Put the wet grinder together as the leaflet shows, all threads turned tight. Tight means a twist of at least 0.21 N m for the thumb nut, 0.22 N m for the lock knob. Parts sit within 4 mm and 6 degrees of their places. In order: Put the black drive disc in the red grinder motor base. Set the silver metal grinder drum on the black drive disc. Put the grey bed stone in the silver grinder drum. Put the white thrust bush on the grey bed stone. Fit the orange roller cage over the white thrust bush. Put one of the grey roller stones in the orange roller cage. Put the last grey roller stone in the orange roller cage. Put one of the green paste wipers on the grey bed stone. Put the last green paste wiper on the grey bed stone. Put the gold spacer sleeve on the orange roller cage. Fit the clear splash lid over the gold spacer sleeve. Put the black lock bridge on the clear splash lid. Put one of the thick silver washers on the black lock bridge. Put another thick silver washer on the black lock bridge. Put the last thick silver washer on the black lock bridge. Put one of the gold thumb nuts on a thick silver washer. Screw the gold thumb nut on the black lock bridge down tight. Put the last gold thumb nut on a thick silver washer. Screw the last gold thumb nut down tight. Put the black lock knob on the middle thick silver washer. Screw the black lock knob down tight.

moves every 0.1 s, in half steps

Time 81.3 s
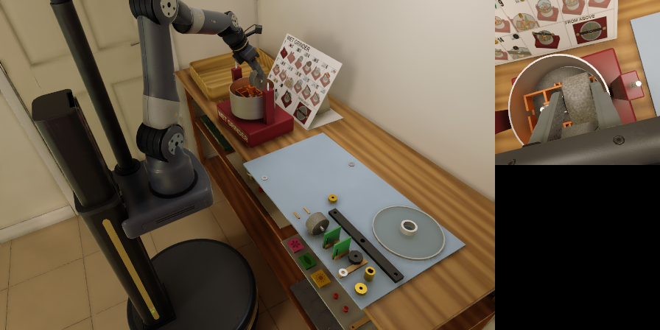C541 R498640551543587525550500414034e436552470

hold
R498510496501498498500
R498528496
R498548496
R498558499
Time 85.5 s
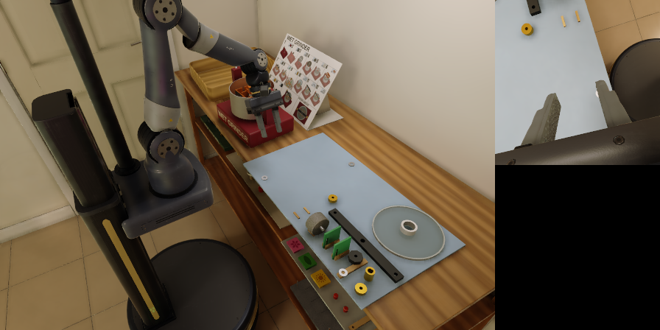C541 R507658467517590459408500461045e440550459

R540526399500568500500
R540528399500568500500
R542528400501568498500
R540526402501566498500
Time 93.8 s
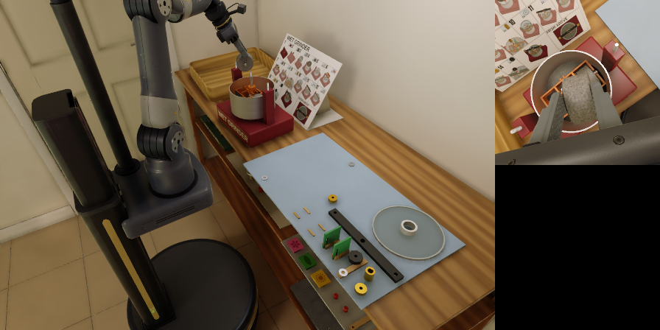C541 R486623555548588508517499401034e432552473

R488520599502442497500
R493542578503454499500
R496556545502472501500
R499560519502488501500
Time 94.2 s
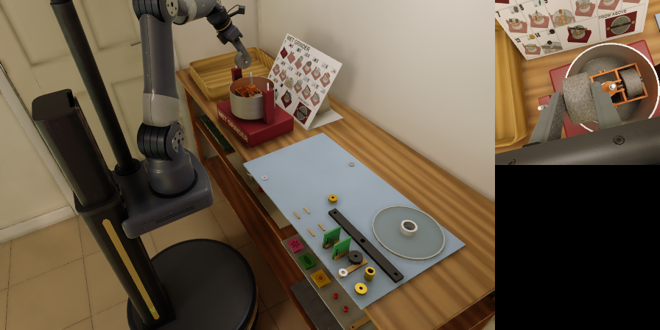C541 R484631573543587524550500413034e434555481

R501552503
R502538497500500500500
R502520497
hold
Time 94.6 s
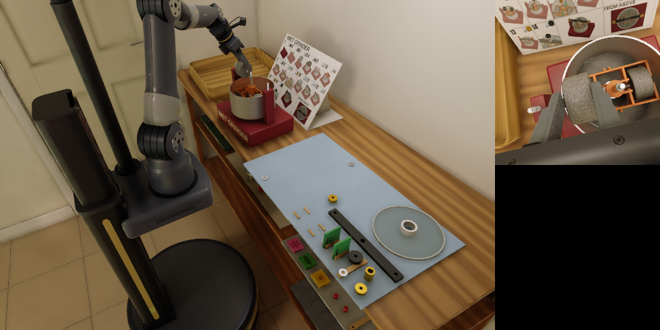C541 R484640574542587525551500414034e435556484

hold
hold
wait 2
R502496494
hold
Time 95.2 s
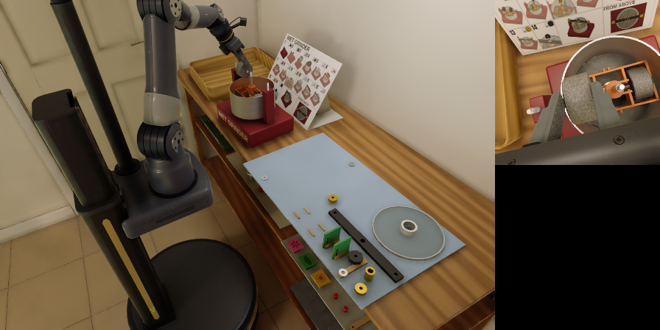C541 R484640573542587525551500414034e435556484

hold
hold
R499512497
R499528497
R499546497
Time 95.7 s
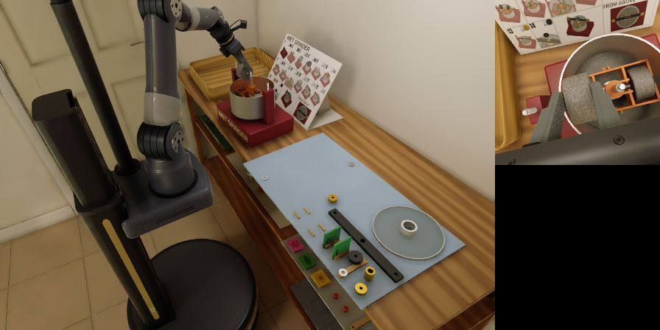C541 R484643573542587525551500414034e436557485

R498558499
R499564497
R499560497
R499544497
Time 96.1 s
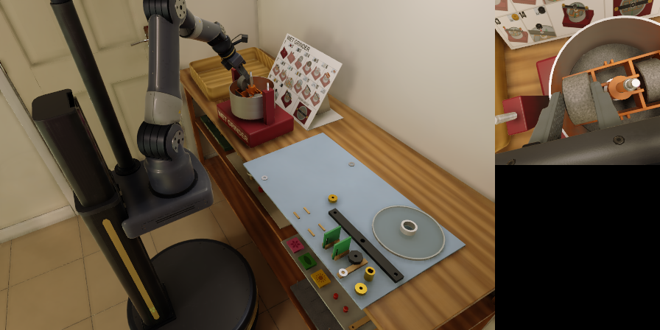C541 R484657573542587525551500414034e437560491

R499528497
R499520497
R499520497
R499518497
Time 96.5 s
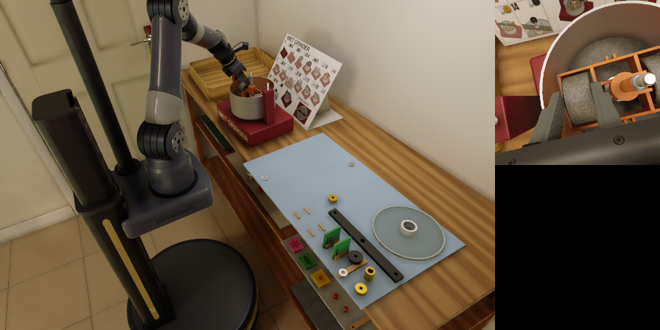C541 R484663573542587525551500414034e438562493

R499514497
R499508497
hold
hold
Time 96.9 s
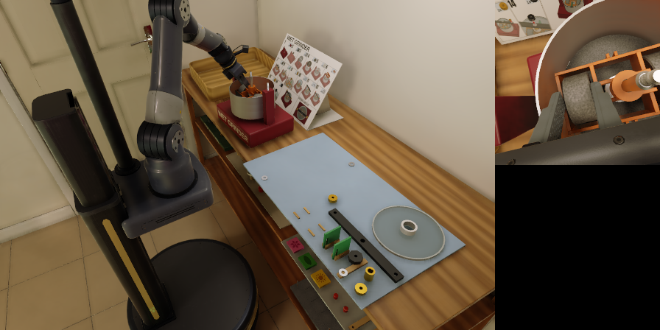C541 R484666573542587525551500414034e439562495

R499500497503500499510
R499500497503500499505
R499500497500500500500
hold
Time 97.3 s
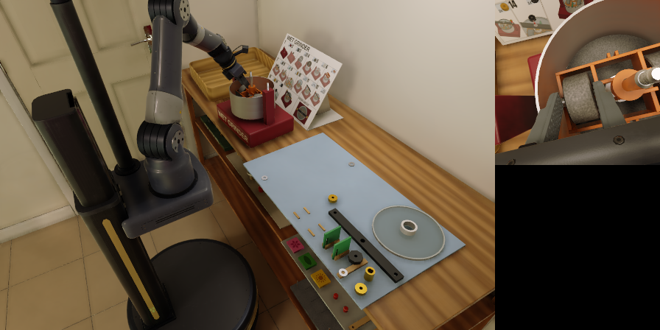C541 R484666573543587526551500414038e439562495

hold
R499498497
hold
hold
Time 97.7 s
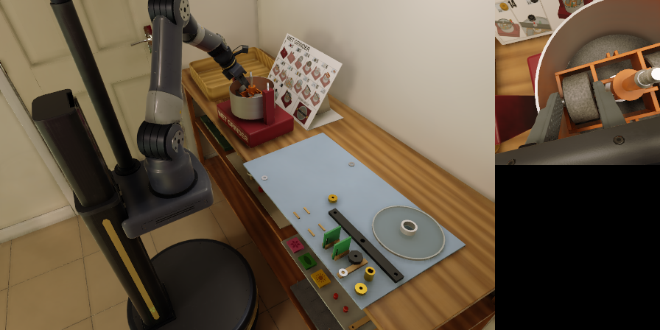C541 R484666573543587525551500414038e439562494

R499484497
R499464497
R501438498
R501418498
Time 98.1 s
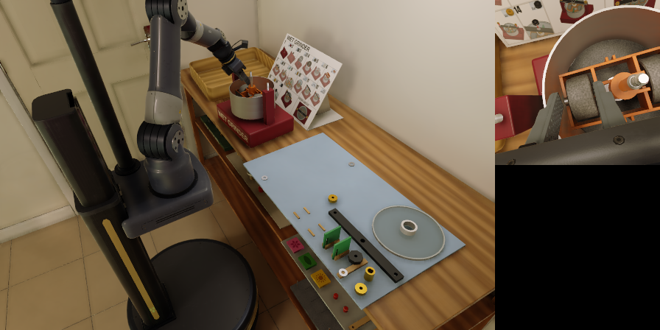C541 R484658573543587526551500414039e438560491

R502402489499504502500
R507398476499512502500
R517412446498526503500
R526436419498538506497
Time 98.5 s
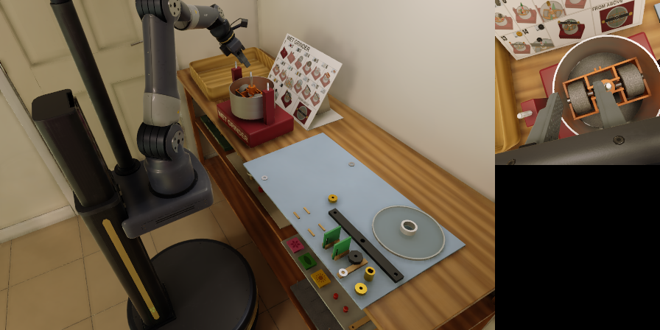C541 R486638567544588520542500409039e435555481

R533464402497546508500
R536488391497552508500
R536502387497556508500
R536506384499556509500
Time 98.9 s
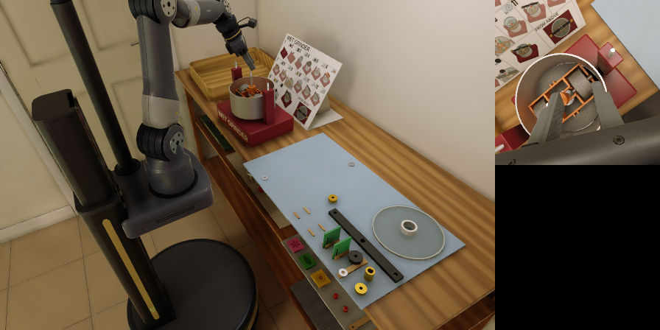C541 R494634545542590503505501400036e435552471

R534510390500554510500
R534514390502554508500
R532518389502554508497
R532522389502554508500
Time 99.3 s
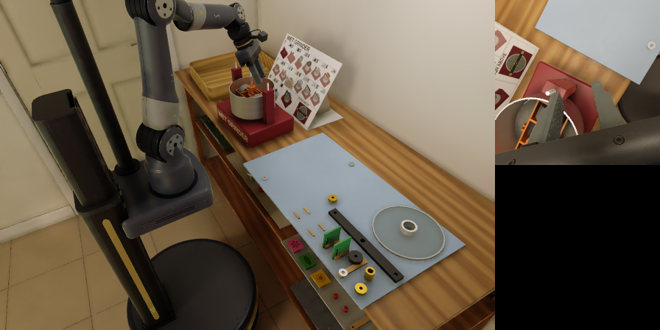C541 R501637521534593488465501406035e435550464

R532524393502554508500
R530526395503554507500
R530530395504552505500
R529532397505552506500
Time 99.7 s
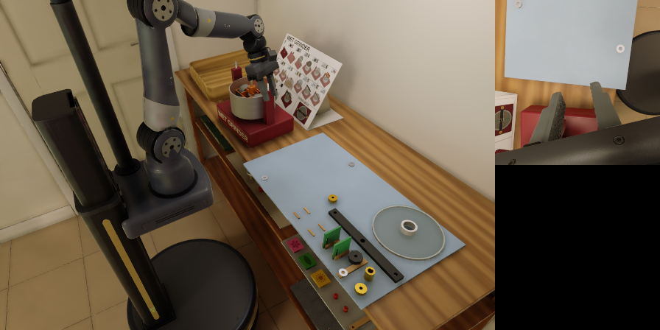C541 R508643498522595479431500428033e438550460

R531532398505552506500
R530532399507550505497
R530532399506550502500
R532532400506552502496
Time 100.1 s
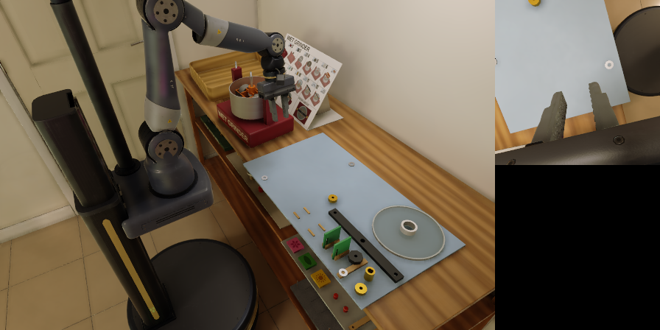C541 R515650476510597478408500460030e443551457

R530532402508552503500
R530532402508552503500
R532532400507552500500
R532530403508550498500
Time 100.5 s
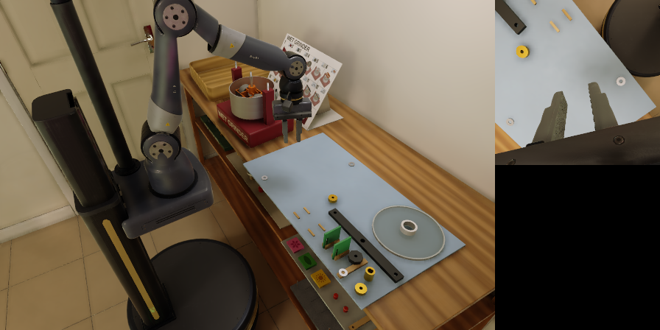C541 R522657455500598483400499499028e452553453

R532530403508550498500
R535532403507550497497
R533532402507552497500
R532532403507552497500
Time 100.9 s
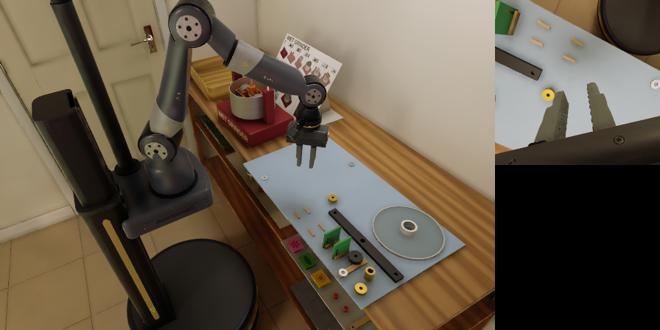C541 R530664433495599490407499538025e463557444

R534532404505550496500
R535532403506550495500
R533532402505552493500
R534532404505552493497
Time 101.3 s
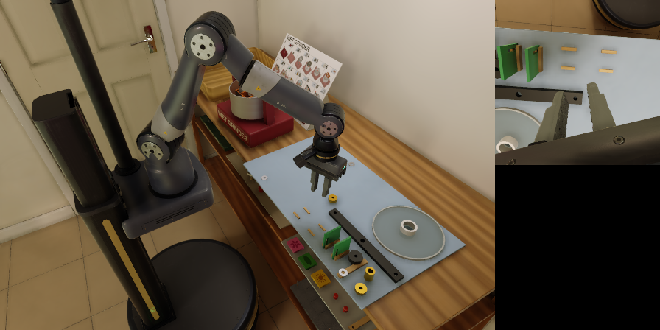C541 R537672412496600497429499570025e473564433

R532530410505548493500
R527526422502540494500
R518526449501526496500
R509526477499514497500
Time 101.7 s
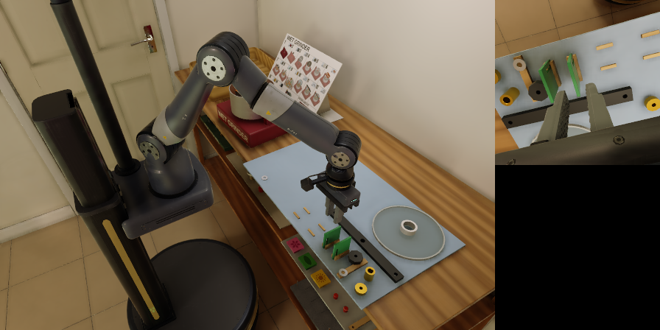C541 R543678396499600500453499588022e480572423

R503516492
hold
hold
hold
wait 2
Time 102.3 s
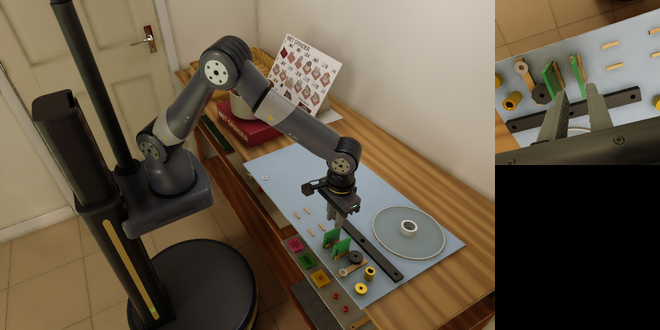C541 R544680395499600500455500589022e481573422

R498498503
R497498505
hold
hold
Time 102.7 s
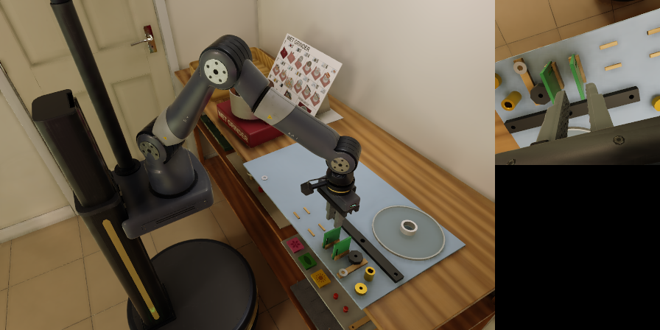C541 R544680396500600500455500589022e480573423

hold
R500510500
R500522500
R499534502
R499538502
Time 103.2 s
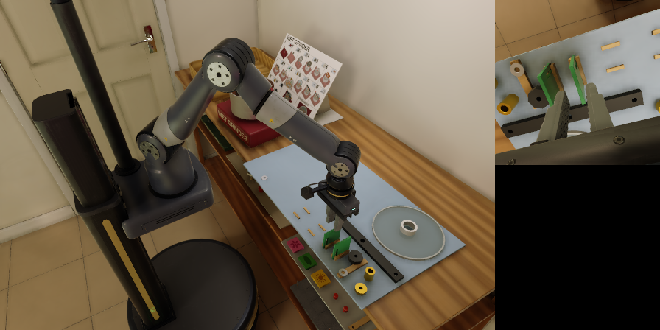C541 R544685396499600500455500589022e482575422

R499536502
R497530501
R497522501
R498516499
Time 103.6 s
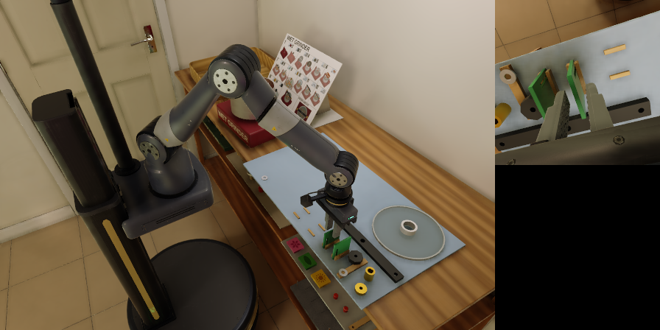C541 R544692396499600500455500589022e485578421

R500508500
R500502500501500498500
hold
R497498501500500500478
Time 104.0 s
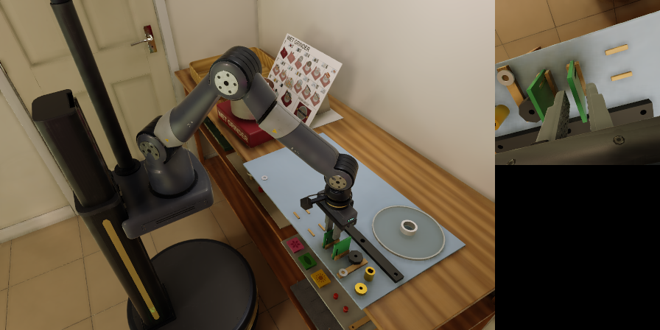C541 R544693396500600500455500589022e485578420

hold
hold
hold
hold
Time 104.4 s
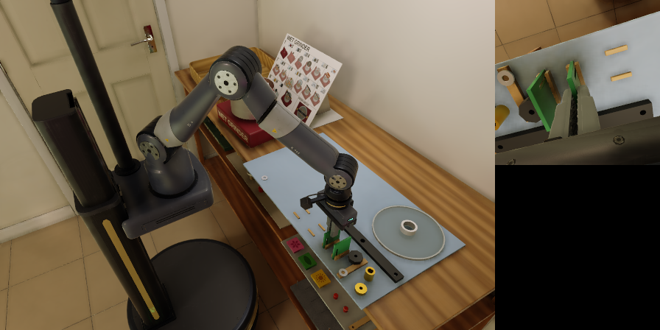C541 R544693396500600500455500589004e485578420

hold
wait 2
R499484502
R498470506
R496458527
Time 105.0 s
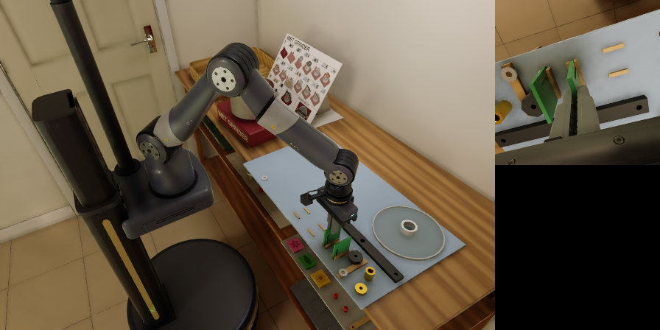C541 R544689397500600500455500589004e484577421

R492454555
R490452578500498500500
R486456592
R486458599
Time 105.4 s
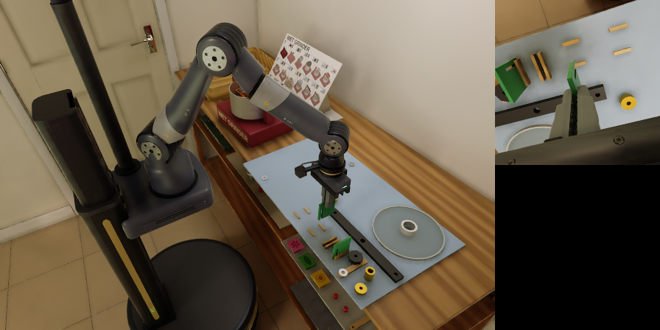C541 R541679414500600500454500589004e478569431

R486458602
R486458602
R486458599
R487458597502498501500
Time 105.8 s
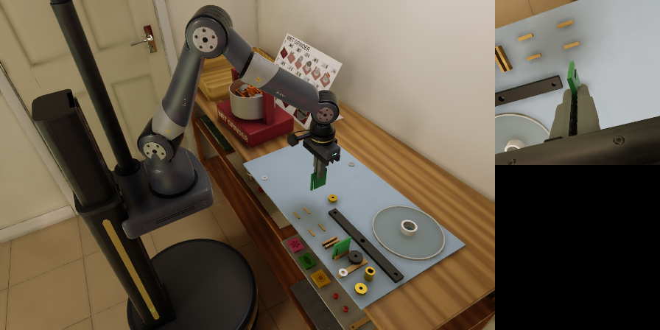C541 R538670436500600500454500589004e471562442

R487458597
R486458599
R485458601
R487460597
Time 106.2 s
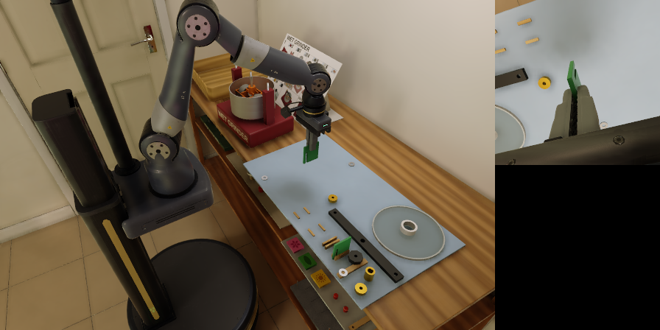C541 R535661458499600500453500588004e465558450

R488458599
R487460597
R487458597501498498500
R487458600
